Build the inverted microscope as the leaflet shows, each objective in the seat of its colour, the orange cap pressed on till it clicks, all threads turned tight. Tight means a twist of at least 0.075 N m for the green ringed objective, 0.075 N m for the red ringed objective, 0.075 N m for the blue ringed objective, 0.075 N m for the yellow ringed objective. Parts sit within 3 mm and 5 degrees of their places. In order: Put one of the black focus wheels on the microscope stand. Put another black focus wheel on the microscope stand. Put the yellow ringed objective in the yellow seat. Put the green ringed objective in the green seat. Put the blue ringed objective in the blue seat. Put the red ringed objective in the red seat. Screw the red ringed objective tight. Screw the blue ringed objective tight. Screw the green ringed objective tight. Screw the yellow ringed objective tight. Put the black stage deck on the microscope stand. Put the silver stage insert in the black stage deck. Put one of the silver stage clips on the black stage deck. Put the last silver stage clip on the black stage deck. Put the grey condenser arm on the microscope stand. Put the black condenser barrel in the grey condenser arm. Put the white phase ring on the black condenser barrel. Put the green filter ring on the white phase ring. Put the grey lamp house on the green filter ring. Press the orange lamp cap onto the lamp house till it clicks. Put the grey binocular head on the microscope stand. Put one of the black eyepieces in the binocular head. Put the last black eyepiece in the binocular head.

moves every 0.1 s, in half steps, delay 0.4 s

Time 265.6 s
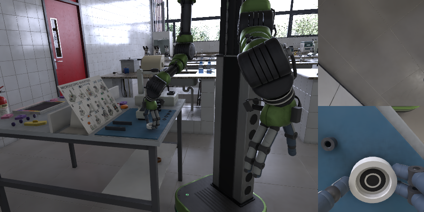C515 R482597528500600499556499417047t500469645i512533647m488533646e535508580 L561564363500600500587500550126t500575645i512426647m488426647e574487434

R494394648503522492500
R493398652505522494500
R493402655505522494500
R492406657505522494500
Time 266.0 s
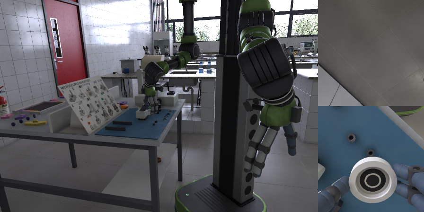C515 R481580546503600500547499412047t500469645i512533647m488533646e545507593 L561563364500600500587500550126t500575645i512426647m488426647e574487434

R492408660505522494500
R494412661505522494500
R499416664505520496500
R503420665505520496500
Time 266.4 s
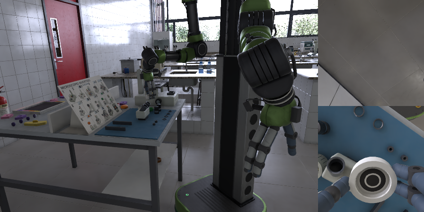C515 R480564570507600500535498406047t500469645i512533647m488533646e557505596 L561564364500600500587500550126t500575645i512426647m488426647e574487434

R508424669506518499500
R512426670506518499500
R516430672504518501500
R516434675503518500500
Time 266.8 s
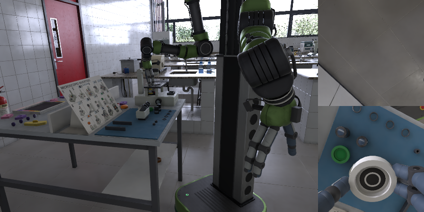C515 R479550596510600501524498403046t500469644i512533647m488532646e563504588 L561564364500600500587500550126t500575645i512426647m488426647e574487434

R518440676503520500500
R516442678504520498500
R516450678502520497500
R516456678502520497500
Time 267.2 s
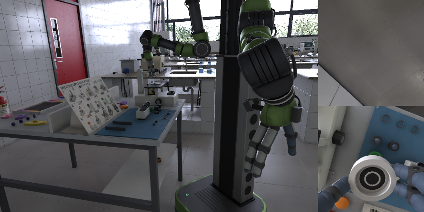C515 R482538623510599500514499401046t500469644i512533647m488532646e557506579 L561564364500600500587500550126t500575645i512426647m488426647e574487434

R515468666501520498500
R514480648501520498500
R512494614501518498500
R508502579
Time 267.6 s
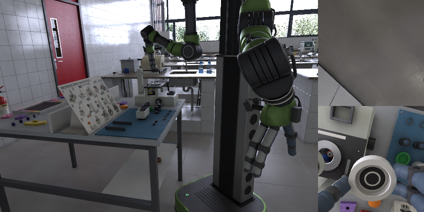C515 R484530650511599499503499400046t500469644i512533647m488532646e541508584 L561564364500600500587500550126t500575645i512426647m488426647e574487434

R505504546501508498500
hold
hold
Rt500520495i500480495
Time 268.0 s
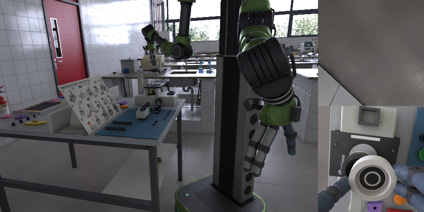C515 R486528670512599498493499400046t500469644i512533647m488532646e530507595 L561563364500600500587500550126t500575645i512426647m488426647e574487434

hold
hold
R500516503502500501500
R499528502500500503500
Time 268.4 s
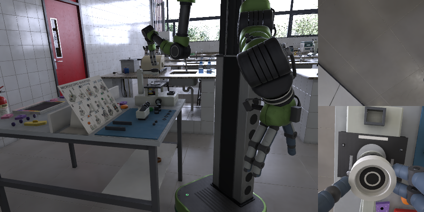C515 R486528673512599498491499400046t500469645i512533647m488532646e529507596 L561563364500600500587500550126t500575645i512426647m488426647e574487434

R499536502
R499530502500500503500
R499520502
R497510500
R496504502
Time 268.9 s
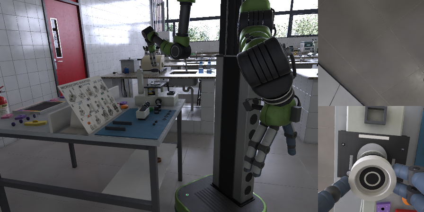C515 R486532673511599499491500400046t500469645i512533647m488532646e530507595 L561563364500600500587500550126t500575645i512426647m488426647e574487434

R496502502499500502500
R500504503500500507500
R503506502501500516500
R507508500502500521500
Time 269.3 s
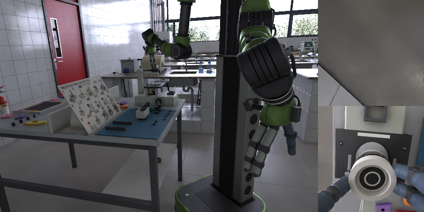C515 R485534673511599499491500400046t500469645i512533647m488532646e531507594 L561563364500600500587500550126t500575645i512426647m488426647e574487434

R509506502502500524500
R507504500501500518500
hold
hold
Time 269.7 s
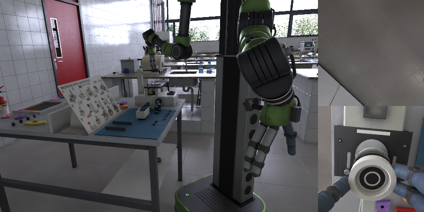C515 R485535673504600499491499400046t500469645i512533647m488531646e532507593 L561563364500600500587500550126t500575645i512426647m488426647e574487434

hold
hold
hold
hold
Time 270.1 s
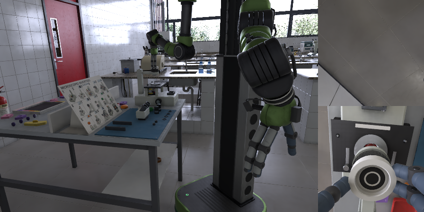C515 R486536673496600500491499400046t500469645i512533647m488531646e535508590 L561563364500600500587500550126t500575645i512426647m488426647e574487434

hold
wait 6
Rt500512498i500488497m500490498
Rt500502500i500498500m500498500
Rt500499500i500501500m500501500
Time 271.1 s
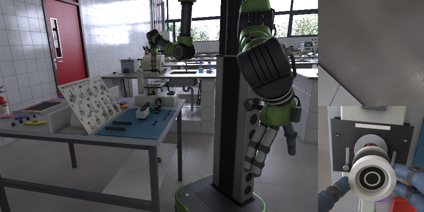C515 R486536673496600500491499400047t500468645i512533647m488531646e535508590 L561563364500600500587500550126t500575645i512426647m488426647e574487434

Rt500498500i500503500m500503500
Rt500497500i500504500m500504500
Rt500494500i500506500m500506500
Rt500488500i500510500m500511500
Rt500490500i500508500
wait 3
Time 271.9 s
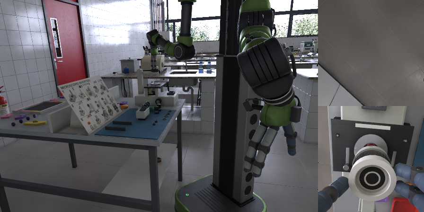C515 R486536673496600500491499400057t500463645i512538647m488537646e535508590 L561563364500600500587500550126t500575645i512426647m488426647e574487434

hold
hold
R502498501
R501490498
R500476490500498500500
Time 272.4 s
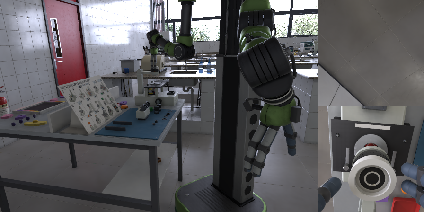C515 R486536673496600500491499400073t500455645i512545647m488545646e535508590 L561563364500600500587500550126t500575645i512426647m488426647e574487434

R494464471503494500500
R487458440504490498500
R480464410504484498500
R477488388504482498500
R478522380503480500500
R482558384501482498500
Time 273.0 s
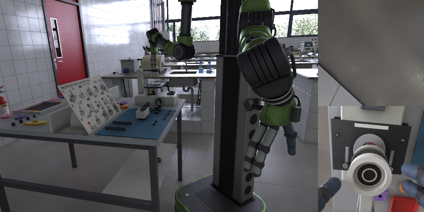C515 R485532670497600501493500400073t500455645i512545647m488545646e536508589 L561563364500600500587500550126t500575645i512426647m488426647e574487434

R485586394498484499500
R488606403496484499500
R489618412496486499500
R488624416496486499500
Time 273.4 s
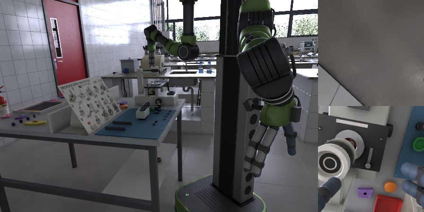C515 R481531653498600503503503400073t500455645i512545647m488545646e545507580 L561563364500600500587500550126t500575645i512426647m488426647e574487434

R490626420497486500500
R490628420497486500500
R492628424498488499500
R493630427498488499500
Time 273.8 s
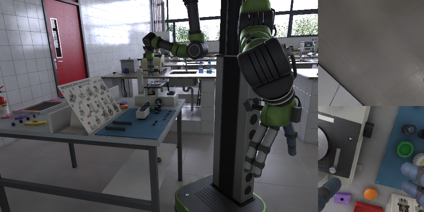C515 R478548636499600502511502401073t500455645i512545647m488545646e556506576 L561563364500600500587500550126t500575645i512426647m488426647e574487434

R492626434497488500500
R492614444497488500500
R494596455497490500500
R497568470
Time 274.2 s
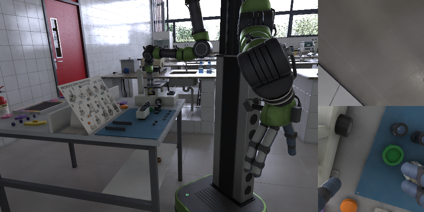C515 R476569623500600501519501402073t500455645i512545647m488545646e561505578 L561564364500600500587500550126t500575645i512426647m488426647e574487434

R500544483
hold
hold
hold
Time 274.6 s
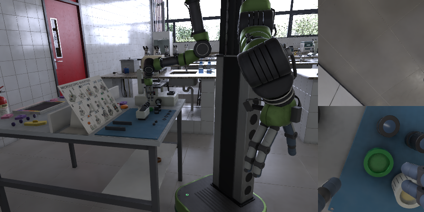C515 R475587614500600500525500403073t500455645i512545647m488545646e560505581 L561563364500600500587500550126t500575645i512426647m488426647e574487434

R499500502
hold
hold
hold
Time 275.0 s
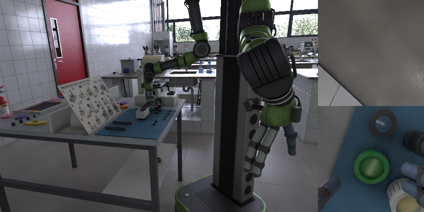C515 R475591612500600500525500403073t500455645i512545647m488545646e560505582 L561564364500600500587500550126t500575645i512426647m488426647e574487434

R502518501500498500500t500506500i500495499m500495500
R502536501i500495499
R502550501i500495500m500495500
R500550503t500505500i500495500m500495500
R500542503t500505500i500495500m500495500
R502532504t500505500i500495500m500495500
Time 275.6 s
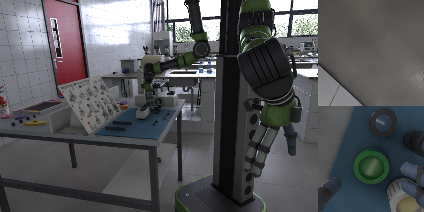C515 R475593612500600500526500403066t500458645i512542646m488542646e559505582 L561564364500600500587500550126t500575645i512426647m488426647e574487434

R500520503t500505500i500495500m500495500
R502512501t500505500i500495500m500495500
R502506501t500505500i500495500m500495500
Rt500499500i500500501m500495500
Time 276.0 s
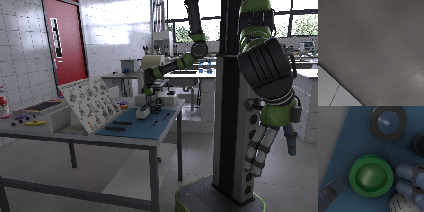C515 R475600612500600500526500404056t500464645i512536646m488537646e556506582 L561563364500600500587500550126t500575645i512426647m488426647e574487434

Rt500504500i500497500m500497500
Rt500513497i500491498m500491498
Rt500522494i500484496m500485497
Rt500522493i500483496m500484496
R500496503t500522493i500483496m500483496
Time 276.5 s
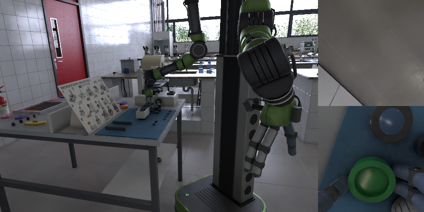C515 R475602612500600500526500404049t500467645i512533647m488533647e555506583 L561564364500600500587500550126t500575645i512426647m488426647e574487434

R502486504t500521494m500482496
R503464512498502499500i500482496
R505436524500506497500
R504408538501508498500
R505386549502510497500
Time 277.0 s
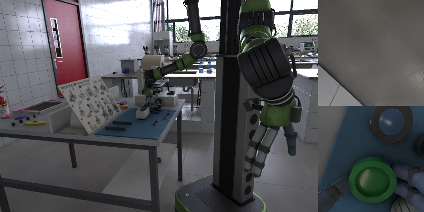C515 R475601612500600500526500404047t500469644i512533646m488532646e556506582 L561564364500600500587500550126t500575645i512426647m488426647e574487434

R510374560501510496500
R511370566501512496500
R511370571502512494500
R513370572502512494500
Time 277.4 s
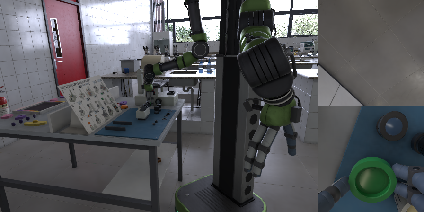C515 R476588617501600500523500403047t500469644i512533646m488532646e559505580 L561563364500600500587500550126t500575645i512426647m488426647e574487434

R512372574502512494500
R512374577502512494500
R514376581502512494500
R515378584502514494500
